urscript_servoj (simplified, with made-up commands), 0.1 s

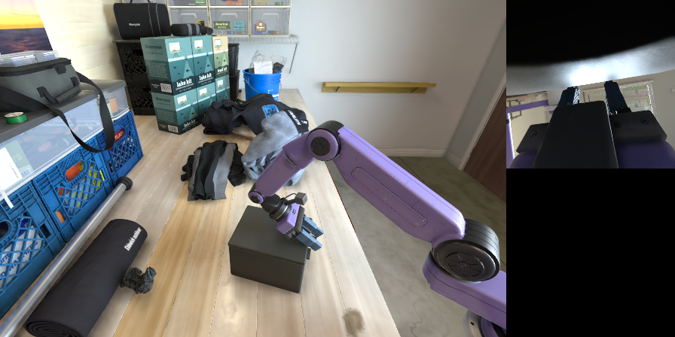R joints -19 -2 60 86 -17 86 -12, 404 83 147, -60 -55 -58, 68 -74 0, 43. Camera 58 495 690, 74 -43 -52, -50 -87 0
servoj([-0.3288, -0.0425, 1.0508, 1.5053, -0.3008, 1.5038, -0.2044])
rq_move(139)

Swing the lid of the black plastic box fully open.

servoj([-0.3223, -0.0430, 0.9747, 1.5719, -0.2912, 1.4500, -0.2129])
